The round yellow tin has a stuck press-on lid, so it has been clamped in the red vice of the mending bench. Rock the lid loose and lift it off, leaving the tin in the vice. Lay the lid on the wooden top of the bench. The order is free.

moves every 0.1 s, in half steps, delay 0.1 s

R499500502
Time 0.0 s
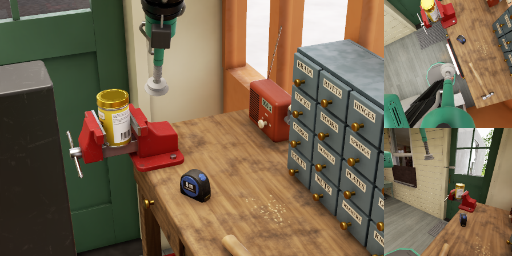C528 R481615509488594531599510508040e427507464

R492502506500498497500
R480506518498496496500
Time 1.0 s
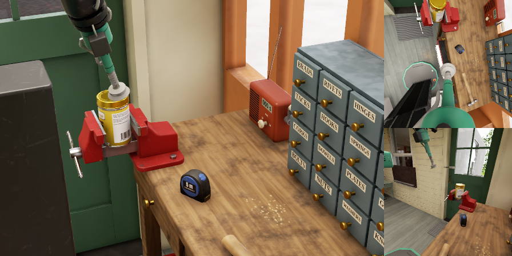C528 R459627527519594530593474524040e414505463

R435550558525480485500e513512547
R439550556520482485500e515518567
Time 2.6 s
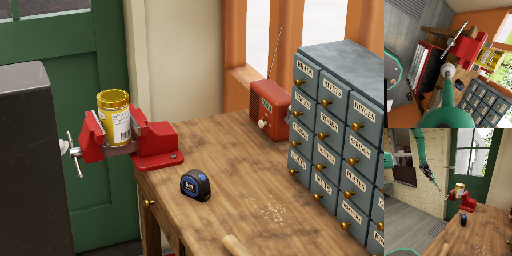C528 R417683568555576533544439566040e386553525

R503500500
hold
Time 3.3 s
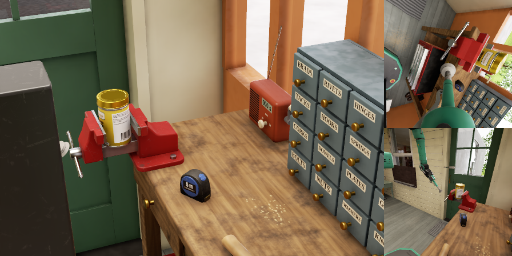C528 R417683569555577533544440567040e386554526

R532510503
R541518507500500497500
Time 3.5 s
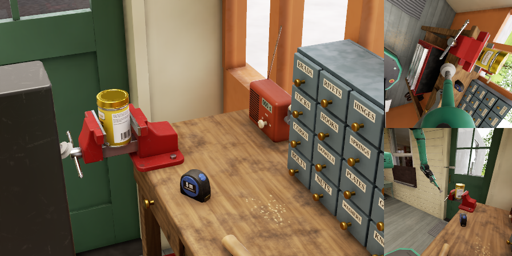C528 R419684569555577533544440567040e387555526

R545530514498502493500
R547540518496504492500
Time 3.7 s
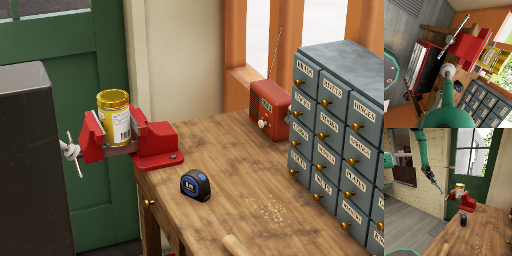C528 R424687570557576533543439567040e390557528

R540548520496504489500
R528554523496502486500
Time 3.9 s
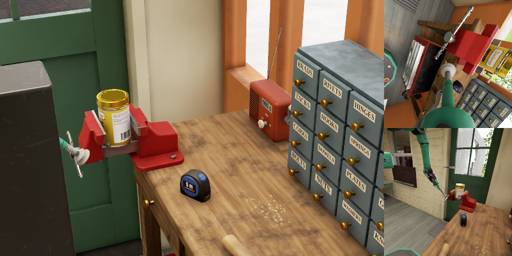C528 R429692572560574530542439567040e392562531

R515560523495502488500
R505562522496504492500
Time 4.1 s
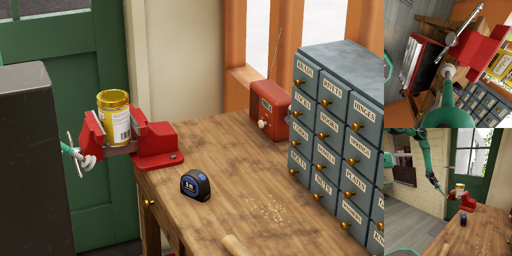C528 R431698575564572528539438568040e393571533

R498562522499502494500
R495564519
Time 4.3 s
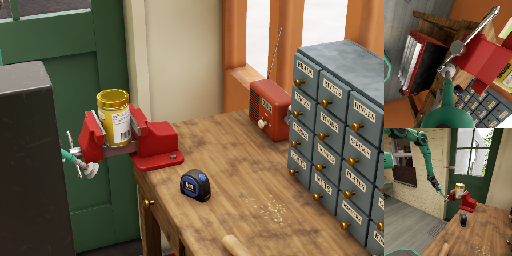C528 R431705578566570526539438568040e392580534

R493560525
R488560531504496501500
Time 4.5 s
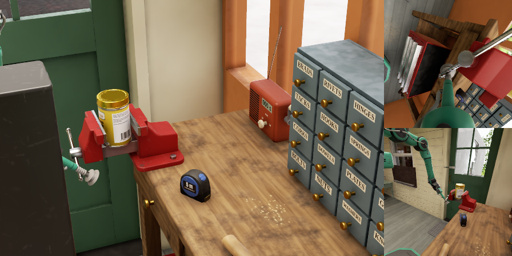C528 R431712580567570526538438568040e392589534

R481550542507494504500
R480540550511494506500
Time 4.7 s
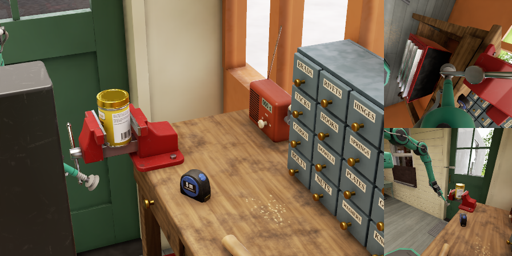C528 R430718584566569528538437568040e392597533

R476524561515494507500
R474510564516492508500
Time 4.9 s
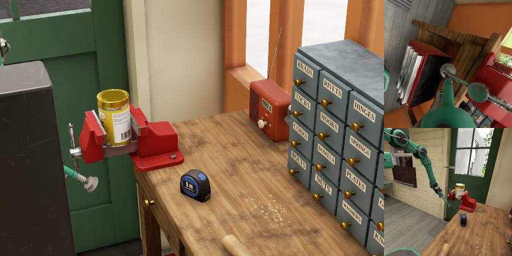C528 R428722590564570532538435566040e392603532

R474494567516490508500
R475480565515492510500
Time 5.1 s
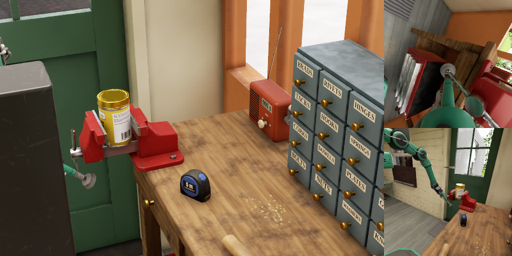C528 R425723597561570538538432563040e393607531

R479464560515492510500
R483452553514494511500
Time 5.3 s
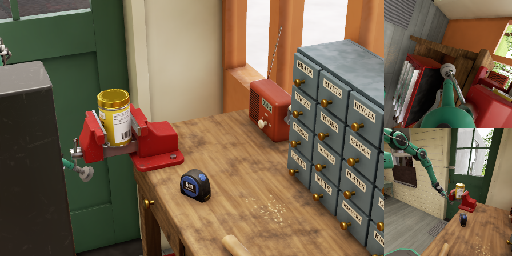C528 R422721603557570544539430560040e393607531

R488446540511496509500
R496446527508496506500
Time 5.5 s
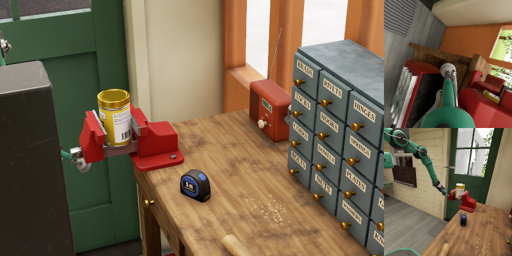C528 R420716608553569549540429558040e393603532

R502456517
R506468508500500503500
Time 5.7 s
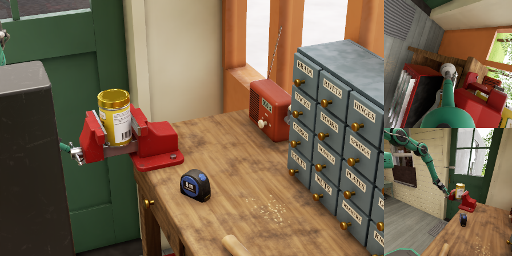C528 R419712610551569551540428557040e393598533

R508476506
hold
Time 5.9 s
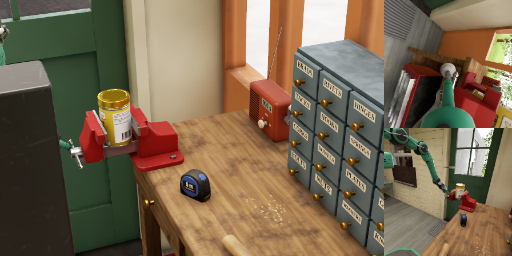C528 R418711610551569551540428557040e393596534

hold
R505494512
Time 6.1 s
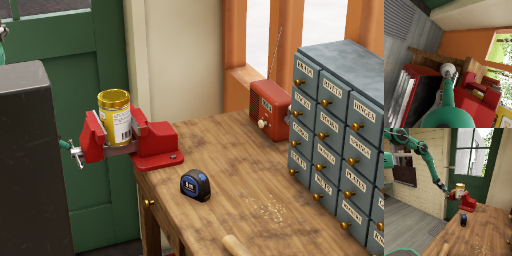C528 R419710610551569551540428557040e393596534

R502504520
R487512541501500506500
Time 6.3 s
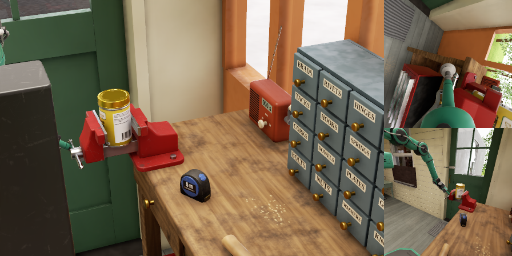C528 R418711611552568552540427556040e393597534

R476514558501498508500
R476482558503494515500
